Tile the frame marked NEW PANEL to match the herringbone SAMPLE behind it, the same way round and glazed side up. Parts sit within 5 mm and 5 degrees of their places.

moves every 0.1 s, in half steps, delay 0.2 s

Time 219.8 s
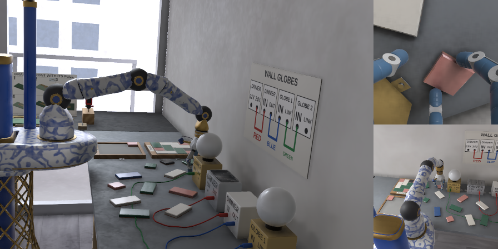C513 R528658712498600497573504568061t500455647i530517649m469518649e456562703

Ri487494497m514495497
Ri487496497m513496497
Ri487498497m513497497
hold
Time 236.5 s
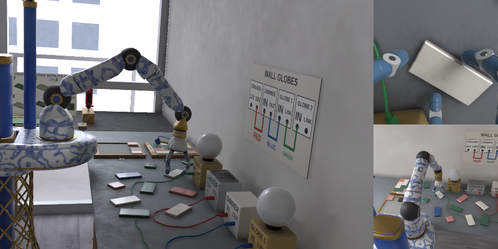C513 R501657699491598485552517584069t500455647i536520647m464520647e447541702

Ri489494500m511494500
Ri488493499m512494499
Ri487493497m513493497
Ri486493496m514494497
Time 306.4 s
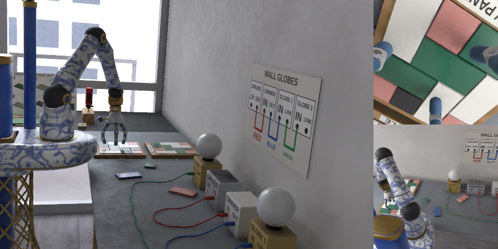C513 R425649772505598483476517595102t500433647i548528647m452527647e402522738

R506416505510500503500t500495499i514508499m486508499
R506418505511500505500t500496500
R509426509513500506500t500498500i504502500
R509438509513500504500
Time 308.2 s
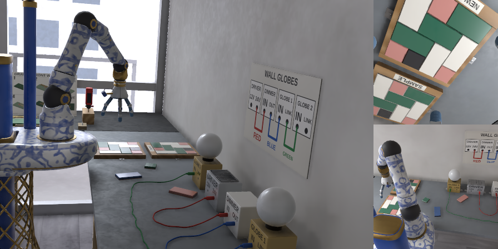C513 R428617775500600500475500597142t500418647i571541646m428541646e396507716

done
